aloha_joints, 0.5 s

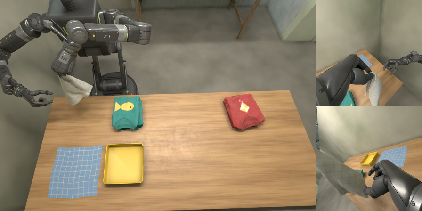R joints 55 64 -56 104 133 -34 17, 479 -149 220, -21 93 -32, 98 22 0, 23, tips 15 21 124, 15 73 125, 6 44 74, -10 40 66, -21 39 60. L joints 116 36 -75 96 103 -69 56, 464 16 433, -17 -48 -86, -94 35 -1, 0, tips 17 -44 124, 16 -55 127, 6 -45 63, -10 -43 56, -22 -42 51. Torso joints 270. Base. Camera 969 443 1074, -42 2 -91, 7 100 -1
[2.025, 0.631, -1.316, 1.669, 1.798, -1.205, 0.984, 0.00, 0.017, -0.044, 0.124, 0.016, -0.055, 0.127, 0.006, -0.045, 0.063, -0.010, -0.043, 0.056, -0.022, -0.042, 0.051, 0.963, 1.123, -0.974, 1.816, 2.325, -0.594, 0.295, 0.24, 0.015, 0.021, 0.124, 0.015, 0.073, 0.125, 0.006, 0.044, 0.074, -0.010, 0.040, 0.066, -0.021, 0.039, 0.060, 0.270, 0.000, 0.000, 0.000]

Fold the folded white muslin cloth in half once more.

[2.007, 0.562, -1.276, 1.556, 1.879, -1.299, 0.691, 0.00, 0.018, -0.069, 0.112, 0.022, -0.025, 0.112, 0.006, -0.045, 0.063, -0.010, -0.043, 0.056, -0.021, -0.041, 0.051, 0.972, 1.083, -0.949, 1.728, 2.359, -0.705, 0.238, 0.23, 0.015, 0.020, 0.124, 0.015, 0.073, 0.126, 0.006, 0.044, 0.074, -0.010, 0.040, 0.067, -0.021, 0.039, 0.060, 0.270, 0.000, 0.000, 0.000]
